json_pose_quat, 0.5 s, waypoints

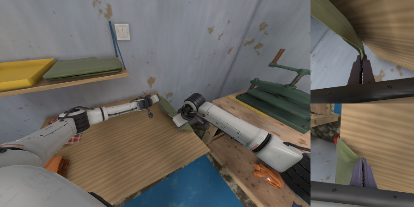R 569 83 905, 30 17 -94, -82 55 -16, 3. L 765 307 917, 92 -3 -40, -24 76 -61, 4. Base. Head 26 37. Camera 148 38 1382, 72 35 -61, 44 -90 0
{"right": {"position": [0.569, 0.083, 0.905], "rotation": [0.173, -0.474, 0.864, 0.001], "gripper": 0.003}, "left": {"position": [0.765, 0.307, 0.917], "rotation": [0.508, -0.284, 0.787, -0.204], "gripper": 0.004}, "base": [0.000, 0.000, 0.000], "head": [0.452, 0.651]}

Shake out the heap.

{"right": {"position": [0.557, 0.091, 0.905], "rotation": [0.167, -0.473, 0.865, 0.008]}, "left": {"position": [0.753, 0.315, 0.916], "rotation": [0.504, -0.294, 0.785, -0.207], "gripper": 0.005}}
